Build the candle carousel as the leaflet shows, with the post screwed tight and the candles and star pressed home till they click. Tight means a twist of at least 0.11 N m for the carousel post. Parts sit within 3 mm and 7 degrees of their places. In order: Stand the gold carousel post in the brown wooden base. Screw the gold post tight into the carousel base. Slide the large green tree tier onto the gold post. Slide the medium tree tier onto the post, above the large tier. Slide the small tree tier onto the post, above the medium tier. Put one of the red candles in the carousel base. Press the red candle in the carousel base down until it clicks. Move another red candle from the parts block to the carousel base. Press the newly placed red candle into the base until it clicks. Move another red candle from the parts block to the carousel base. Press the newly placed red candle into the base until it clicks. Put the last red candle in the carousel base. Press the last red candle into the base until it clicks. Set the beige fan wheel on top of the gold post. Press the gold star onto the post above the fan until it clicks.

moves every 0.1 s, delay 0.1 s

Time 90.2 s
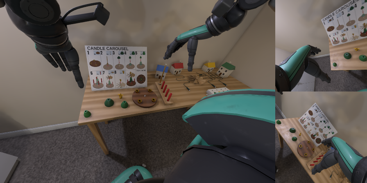C543 R541539338500600500439500579096t515488623i521606624m504606625r487607622l472604602e614510260 L450548315500600499561499420096t515512623i521394624m504394625r487393622l472396602e403515238 E463537

hold
B500497498
B501490492
B503481484
B504471477
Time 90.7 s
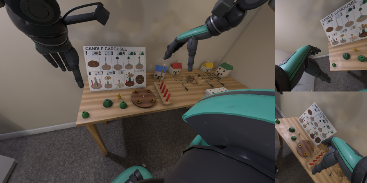C543 R542538338500600500439500579096t515488623i521606624m504606625r487607622l472604602e614511261 L450548315500600499561500421096t515512623i521394624m504394625r487393622l472396602e403515237 E463537

B505462471
B505455465
B505450460
B506446456
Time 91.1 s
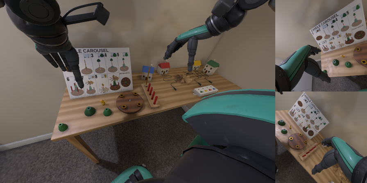C543 R542539338500600500439500579096t515488623i521606624m504606625r487607622l472604602e611510259 L450548314500600499561499420096t515512623i521394624m504394625r487393622l472396602e401515234 E463537

B506443454
B506442454
B506443455
B506446457
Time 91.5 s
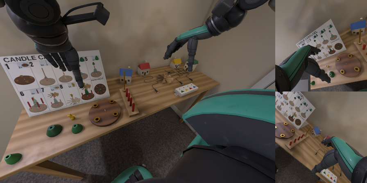C543 R542539338500600500439500579096t515488623i521606624m504606625r487607622l472604602e611510259 L450548314500600499561499420096t515512623i521394624m504394625r487393622l472396602e400515233 E463537

B505451460
B504456464
B504463470
B504471477
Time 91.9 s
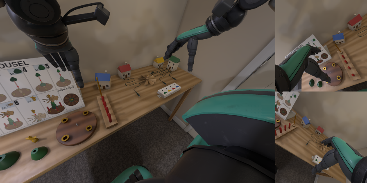C543 R541539338500600500439500579096t515488623i521606624m504606625r487607622l472604602e611510259 L450548314499600499561499420096t515512623i521394624m504394625r487393622l472396602e401515235 E463537

B503481484
B501490492
hold
hold
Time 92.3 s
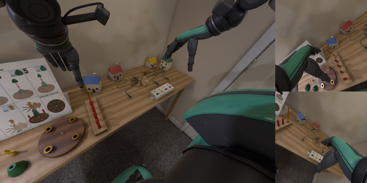C543 R541539338499600500439500579096t515488623i521606624m504606625r487607622l472604602e613510259 L450548314499600499561499420096t515512623i521394624m504394625r487393622l472396602e402515237 E463537

hold
hold
hold
hold
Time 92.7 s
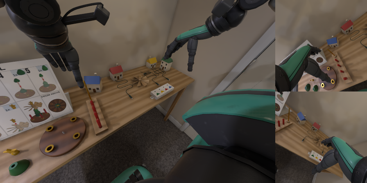C543 R541539338500600500439500579096t515488623i521606624m504606625r487607622l472604602e614510260 L450548315500600499561499421096t515512623i521394624m504394625r487393622l472396602e403515238 E463537

hold
hold
E503500
E519502
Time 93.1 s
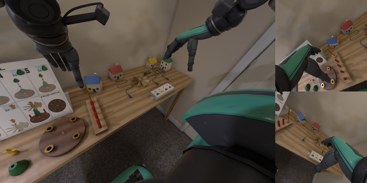C543 R542539338500600500439500579096t515488623i521606624m504606625r487607622l472604602e614510260 L450548315500600499561499420096t515512623i521394624m504394625r487393622l472396602e403515238 E463537

E547504
E581508
E611510
E632513
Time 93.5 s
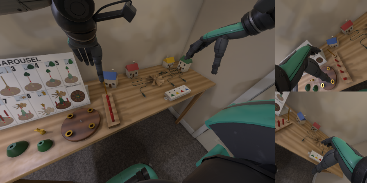C545 R565538326500600500458500591096t515488623i521606624m504606625r487607622l472604602e618510234 L470547323499600499542499409096t515512623i521394624m504394625r487393622l472396602e408514259 E476538

E640513
E635513
E616511
E587508
